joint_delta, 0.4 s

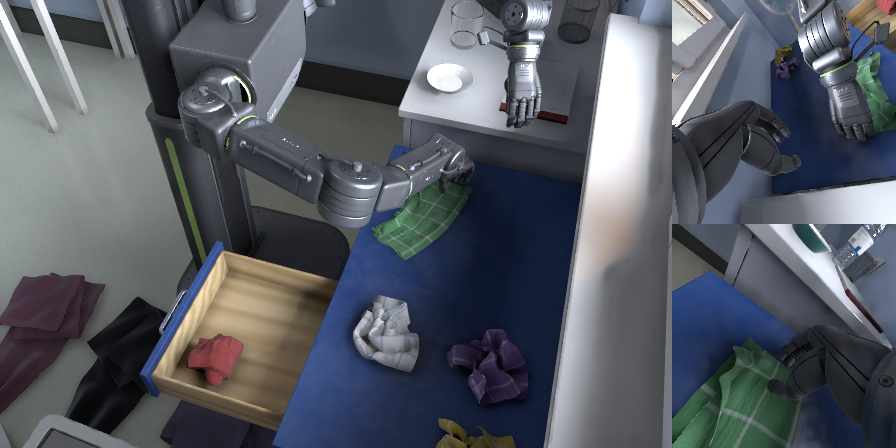R joints 89 22 -112 93 95 -31 -11, 486 46 125, 0 0 -100, 20 98 0, 28, tips 13 19 104, 18 60 106, 3 59 106, -11 60 102, -24 62 92. L joints 102 38 -103 80 123 -56 -39, 586 112 293, 0 0 -100, -31 95 0, 28, tips 13 -19 105, 18 -60 105, 3 -60 105, -11 -60 103, -23 -62 92. Torso joints 565. Base. Camera 606 -992 1217, -23 60 -77, 95 32 -3

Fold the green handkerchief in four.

R494499499496497503498499t500500501i500500500l500499500 L500500500500500500500501t500500500i500500500m500500500r500500500l500500500 B500500500
